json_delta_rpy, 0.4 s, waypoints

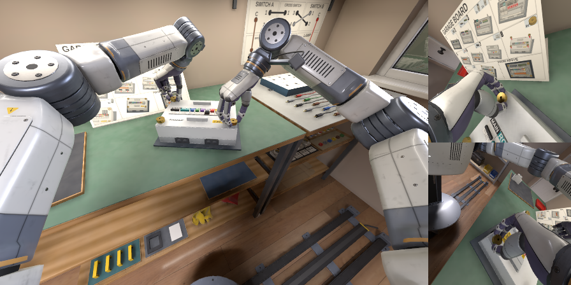R 510 -77 98, 0 0 -100, -38 92 0, 21, tips 15 29 125, 25 64 126, 6 64 125, -10 42 56, -22 42 51. L 686 138 98, 0 0 -100, -45 -89 0, 21, tips 14 -28 125, 24 -63 126, 6 -64 125, -10 -43 56, -22 -42 51. Base. Head -2 41. Camera 134 -3 336, 75 -3 -66, -4 -100 0

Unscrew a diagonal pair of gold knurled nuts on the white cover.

{"right": {"rotation": {"roll": -0.5, "pitch": -0.5, "yaw": -47.2}, "grip": 0.29, "thumb": {"thumb_x": 1.0, "thumb_y": -3.7, "thumb_z": 0.0}, "index": {"index_x": -0.1, "index_y": 3.9, "index_z": 0.0}, "middle": {"middle_x": 0.0, "middle_y": 3.2, "middle_z": 0.0}, "ring": {"ring_x": 0.5, "ring_y": -1.2, "ring_z": 1.3}, "little": {"little_x": 0.0, "little_y": -1.0, "little_z": 1.0}}, "left": {"position": {"x": 0.3, "y": 0.3, "z": -1.4}, "rotation": {"roll": -0.2, "pitch": 0.1, "yaw": -47.4}, "grip": 0.31, "thumb": {"thumb_x": -0.8, "thumb_y": 3.7, "thumb_z": -0.1}, "index": {"index_x": -0.3, "index_y": -5.7, "index_z": -0.1}, "middle": {"middle_x": 0.0, "middle_y": -3.9, "middle_z": 0.0}, "ring": {"ring_x": 0.0, "ring_y": 1.5, "ring_z": 3.0}, "little": {"little_x": 0.0, "little_y": 1.5, "little_z": 2.5}}, "base": {"forward": -0.1, "left": -0.1, "turn_left": 0.0}}
